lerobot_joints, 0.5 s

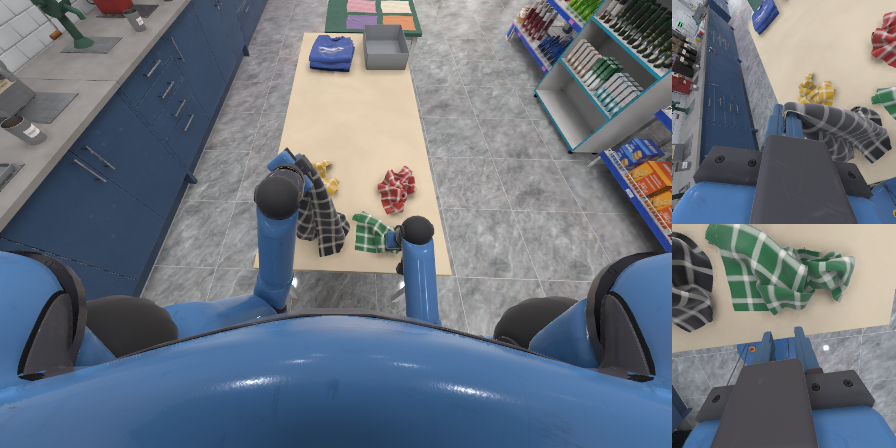R joints -4 -12 130 -1 -105 4, 384 -196 141, 21 0 -98, 0 -100 0, 30. L joints -26 10 146 -22 -98 -43, 508 98 415, 86 -1 -51, -42 -58 -69, 6. Torso joints 743. Base. Head 0 62. Camera 95 0 850, 47 0 -88, 0 -100 0
{"right_j1.pos": -4.5, "right_j2.pos": -12.4, "right_j3.pos": 130.1, "right_j4.pos": -0.9, "right_j5.pos": -105.5, "right_j6.pos": 4.4, "right_grip.pos": 32, "left_j1.pos": -26.0, "left_j2.pos": 9.6, "left_j3.pos": 145.8, "left_j4.pos": -21.7, "left_j5.pos": -98.2, "left_j6.pos": -43.5, "left_grip.pos": 7, "t1.pos": 743.3, "forward.pos": 0.0, "left.pos": 0.0, "turn_left.pos": 0.0, "pan.pos": 0.1, "tilt.pos": 62.0}

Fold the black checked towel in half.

{"right_j1.pos": -4.5, "right_j2.pos": -12.4, "right_j3.pos": 130.1, "right_j4.pos": -0.9, "right_j5.pos": -105.5, "right_j6.pos": 4.4, "right_grip.pos": 32, "left_j1.pos": -22.7, "left_j2.pos": 22.2, "left_j3.pos": 145.6, "left_j4.pos": -21.2, "left_j5.pos": -99.0, "left_j6.pos": -49.3, "left_grip.pos": 4, "t1.pos": 743.4, "forward.pos": 0.0, "left.pos": 0.1, "turn_left.pos": 0.0, "pan.pos": 0.1, "tilt.pos": 62.0}
